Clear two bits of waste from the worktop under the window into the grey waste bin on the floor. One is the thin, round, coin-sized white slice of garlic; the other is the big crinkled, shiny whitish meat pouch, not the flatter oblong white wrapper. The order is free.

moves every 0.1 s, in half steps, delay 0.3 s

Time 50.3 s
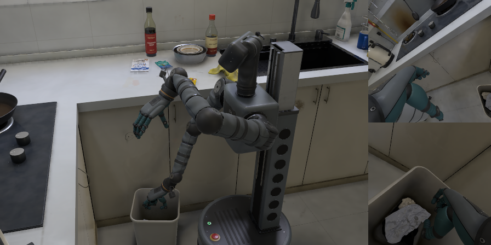C531 R463836597499600499400499496028t516517607i516577608m506544573r490541563l479539559e512734628 L470681539500600500590500544096t515512623i521394624m504394625r487393622l472396602e520644489

Rr500499501
R501500502
hold
hold
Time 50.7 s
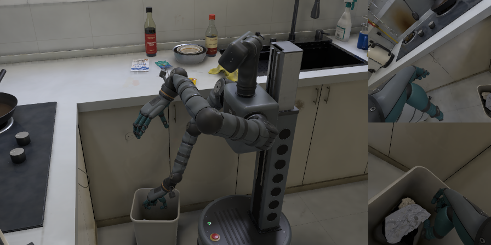C531 R463836597499600499400499496029t516517607i516577608m506544574r490541565l479539559e512734628 L470681539500600500590500544096t515512623i521394624m504394625r487393622l472396602e520643489

hold
R500496500 L503498501
R500488500e499490498 L503490501e498492501
R500476500e498478496 L502476499e498480501
R500464500e498466496 L504464498e500468500
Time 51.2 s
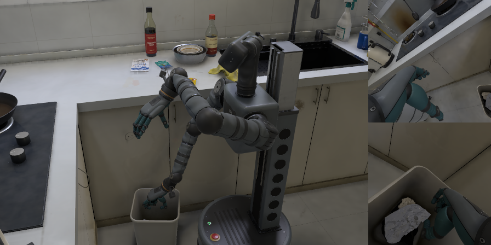C531 R463837597499600499400499496029t516517607i516577608m506544574r490540566l479539559e513734627 L470681539500600500590500544096t515512623i521394624m504394625r487393622l472396602e520644489

R503454501e497458503 L504456498e500460500
R503446501e497452512 L502448499e501456502
R502450499e498456505 L502452499e499458503
R500458500e500460496 L502460499e498460501
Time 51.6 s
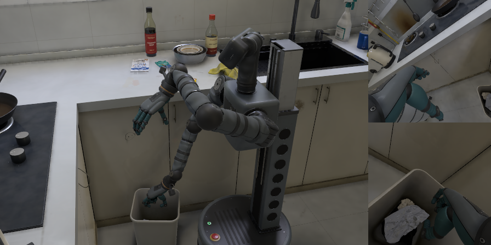C531 R463832597499600499400499496029t516517607i516577608m506544574r490540566l479539559e512729628 L470676539500600500590500544096t515512623i521394624m504394625r487393622l472396602e520639489

R502458499e501460497 L502458499e498460501
R502460499e500462496 L502460499e498462501
R501460502e500462496 L502460499e498462501
R502458499e499460498 L502458499e498460501
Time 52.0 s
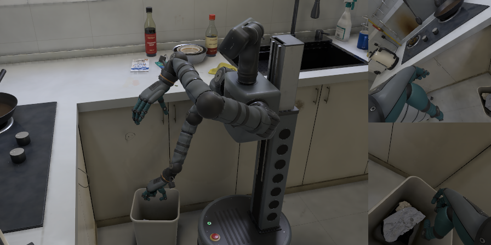C531 R463821597499600499400499496029t516517607i516577608m506544574r490540566l479539559e512719630 L471666539500600500590500544096t515512623i521394624m504394625r487393622l472396602e520629489

R502458499e499460498 L502458499e500460500
R500458500e498460496 L502460499e498462501
R500460500e498460496 L504462498e497462499
R500460500e500462496 L504462498e498462501
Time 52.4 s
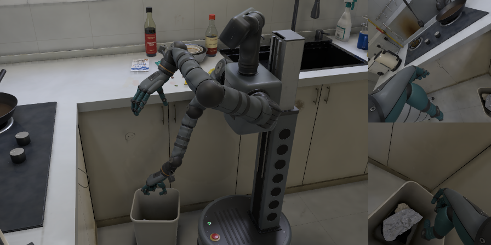C531 R463812597499600499400499496029t516517607i516577608m506544574r490540566l479539559e512710630 L470657539500600500590500544096t515512623i521394624m504394625r487393622l472396602e520620489

R502462499e500462494 L502462499e498462501
R503468501e501464487 L502468499e497466499
R500478500e503474481 L502480499e497474499
L502492499
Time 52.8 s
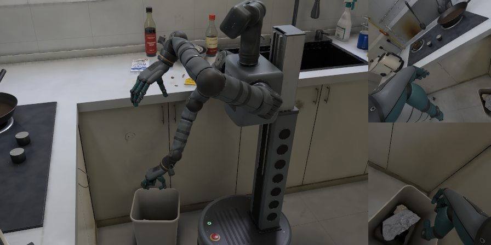C531 R463804597499600499400499496029t516517607i516577608m506544574r490540566l479539559e512701630 L470649539500600500590500544096t515512623i521394624m504394625r487393622l472396602e520611489

hold
R502498499
hold
hold
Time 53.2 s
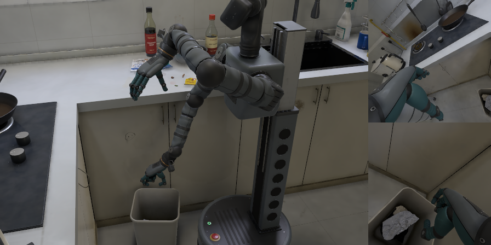C531 R463798598499600499400499496029t516517607i516577608m506544574r490540566l479539559e513695627 L470643539500600500590500544096t515512623i521394624m504394625r487393622l472396602e520605489

hold
hold
hold
hold
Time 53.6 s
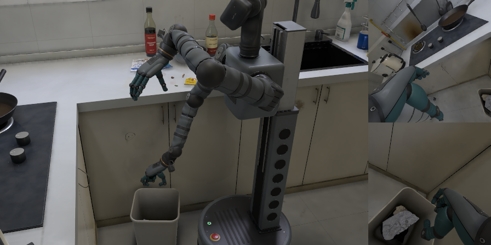C531 R463798597499600499400499496029t516517607i516577608m506544574r490540566l479539559e512696628 L470643539500600500590500544096t515512623i521394624m504394625r487393622l472396602e520605489

hold
hold
hold
hold
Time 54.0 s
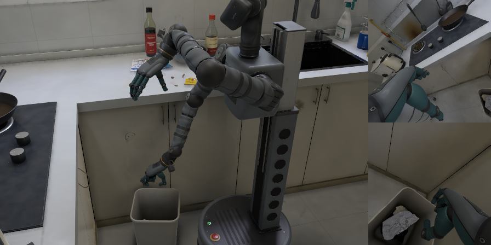C531 R463798597499600499400499496029t516517607i516577608m506544574r490540566l479539559e512696628 L470643539500600500590500544096t515512623i521394624m504394625r487393622l472396602e520605489

hold
hold
hold
hold
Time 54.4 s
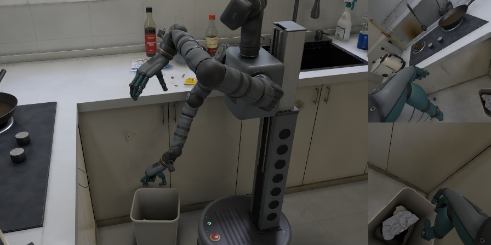C531 R463798597499600499400499496029t516517607i516577608m506544574r490540566l479539559e512696628 L470643539500600500590500544096t515512623i521394624m504394625r487393622l472396602e520605489

done
